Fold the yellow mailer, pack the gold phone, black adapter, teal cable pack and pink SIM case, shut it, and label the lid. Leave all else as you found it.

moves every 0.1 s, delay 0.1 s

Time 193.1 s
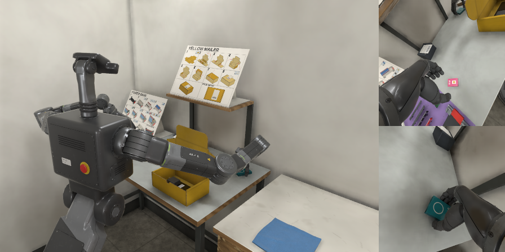C520 R568677565499600503465497594063t515507624i521587626m504584626r488583621l473583611e530630484 L409642605500600500404500473056t515489624i521418625m503417626r488418621l472416609e310612591

Rt500505500i500496499m500494499r500495500l499508498
Rt500505500i500495500m500495500r500495500
Rt500505500i500494500m500495500r500495500
Rt500501500m500501500r499500500
Ri500495500r500501500
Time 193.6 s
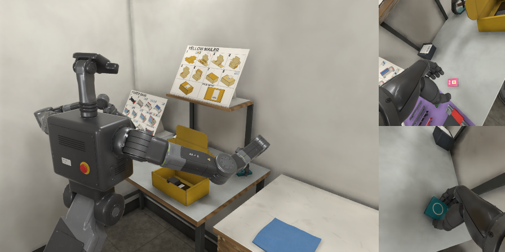C520 R568677565499600503465497594053t515510624i521579625m504578625r488577622l472590609e530630484 L409642605500600500404500473056t515489624i521418625m503417626r488418621l472416609e310612591

Ri500500501m500499500r500499500
Rt500509500i500497500m500496500r500499500
Rt501516499i500494499m500495499r500498500
Rt501520498i500491499m500495499r500498500l500499500
Rr500497500
Ri500491499m500494499
Rl500498500
Rr500497499
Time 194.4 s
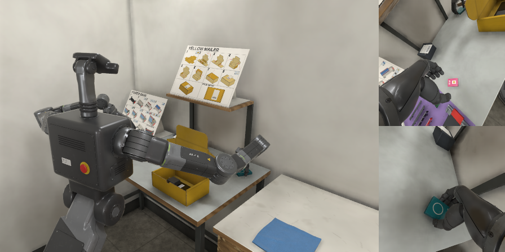C520 R568677565499600503465497594051t515512624i521578626m503577625r487577622l472588609e530630484 L409642605500600500404500473056t515489624i521418625m503417626r488418621l472416609e310612591

hold
Rl500498500
R499498500
R499488500
R499476500
R500465499m501494499l500499500
R499464499
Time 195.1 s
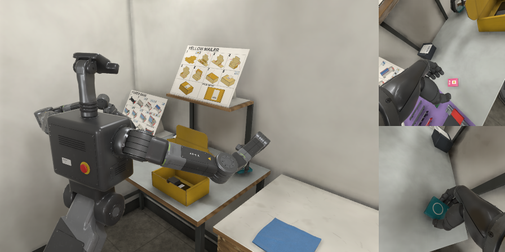C520 R568671565499600503465497594050t516512624i521578625m503577625r487577621l472585609e531629484 L409643605499600500404499473056t515489624i521418625m503417626r488418621l472416609e310612591

R500475499
Rt500519498l500499500
R499498499
hold
hold
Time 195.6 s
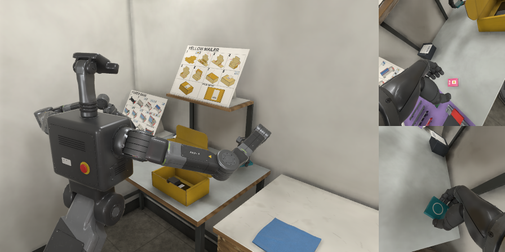C520 R568663565499600503465497594050t516512625i521578625m504577625r487577621l472584609e532625484 L409643605499600500404500473056t515489624i521418625m503417626r488418621l472416609e310612591

Rr501498500l500499500 B497498498
B490493492
B479486484
B467479475
B457474468
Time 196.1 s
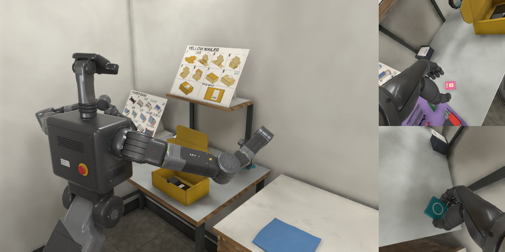C520 R570663554499600502468497595050t516512625i521578626m504577626r488577622l472583609e532625475 L412643599500600499403500476056t515489624i521418625m503417626r488418621l472416609e312612588

B451470463
B447467461
B446467460
B447467460
R499499501 B451470462
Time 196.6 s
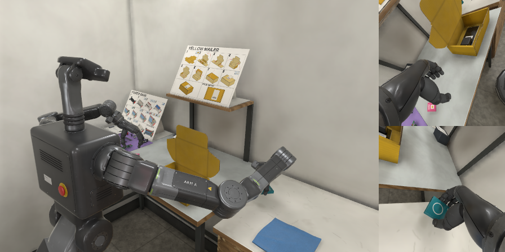C520 R578663498499600503482497598050t516512625i521578626m504577626r488577622l472583609e529625429 L427642564499600500401499489056t515489624i521418625m503417626r488418621l472416609e326612569

B458474468
B467480475
B478486483
B490493492
hold
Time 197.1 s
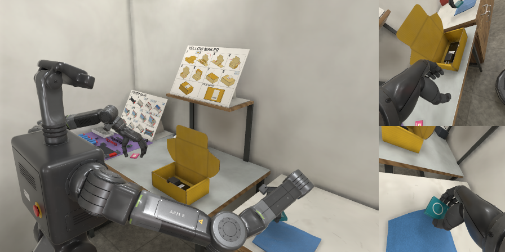C520 R577663459500600504491496600050t516512625i521578626m504577626r488577622l472583609e522625392 L434642540500600501400500499056t515489624i521418625m503417626r488418621l472416609e335612553

hold
hold
hold
hold
hold
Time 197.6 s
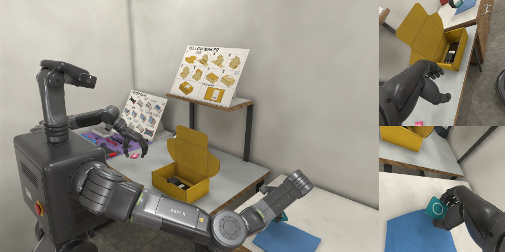C520 R578663461499600503491497600050t516512625i521578626m504577626r488577622l472583609e522625391 L435643541499600500400499499056t515489624i521418625m503417626r488418621l472416609e336612553

hold
hold
hold
hold
R481492509500504500500
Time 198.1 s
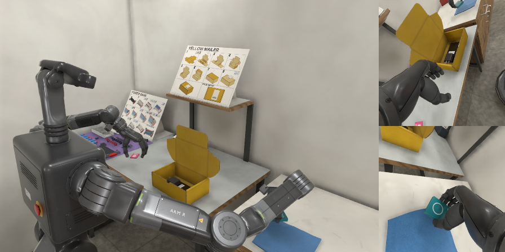C520 R578663461499600503491497600050t516512625i521578626m504577626r488577622l472583609e522625391 L435643541500600500400500499056t515489624i521418625m503417626r488418621l472416609e336612553

R462485518500508500500
R450482524500509500500
R449481524500510500500
R450482525500510500500
R451482524501510500500
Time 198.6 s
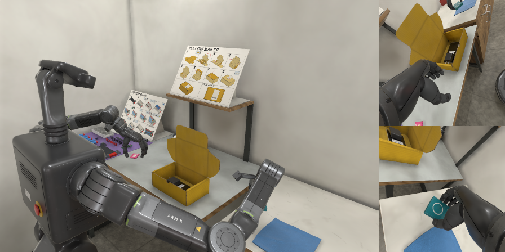C520 R559656470500600503505497600050t516512625i521578626m504577626r488577622l472583609e520628383 L435642541500600500400500499056t515489624i521418625m503417626r488418621l472416609e336612553

R452483524501510501500
R451482524501510501500
R451482524500510501500
R451482524500510501500
R451482524500509500500
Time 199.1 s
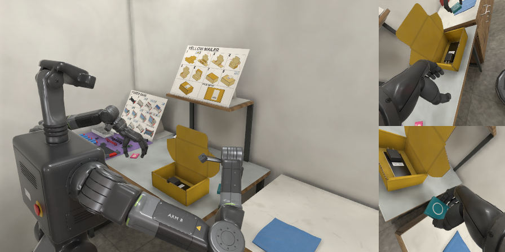C520 R534648482501600503522497597050t516512625i521578626m504577626r488577622l472583609e520629384 L435642541500600500400500499056t515489624i521418625m503417626r488418621l472416609e336612553

R452482525500509500500
R452484525500510500500
R452488527500512501500
R454494529500514500500
R456501532500515500500e492503555
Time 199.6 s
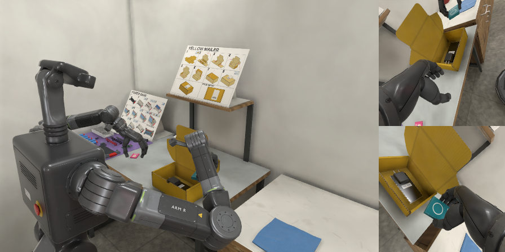C520 R510641495501600503540497592050t516512625i521578626m504577626r488577622l472583609e520630402 L435642541500600500400500499056t515489624i521418625m503417626r488418621l472416609e336612553

R462511533500516500500
R468520534500518500500
R473527535500519500500
R477527532500517500500
R486518519500511500500
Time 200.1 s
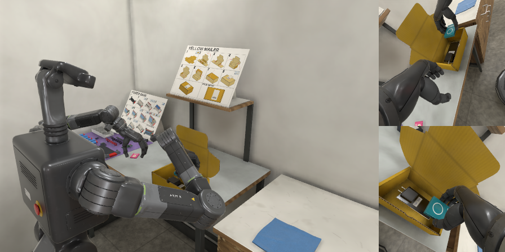C520 R493650513502600502566497575050t516512625i521578626m504577626r488577622l472583609e513635428 L434643541500600500400500499056t515489624i521418625m503417626r488418621l472416609e336612553

R494506506
hold
hold
hold
hold
